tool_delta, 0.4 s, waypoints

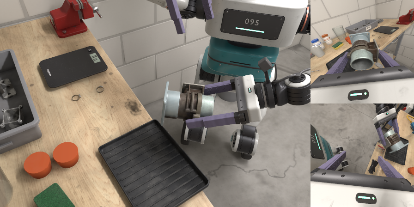R 119 452 756, 31 86 -41, -70 -8 -71, 128. L 95 556 503, -93 35 9, 13 7 99, 105. Camera 684, 0 73 68, 100 0 0

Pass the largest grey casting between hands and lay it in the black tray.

R501499500500500501500 L495434557545496483490
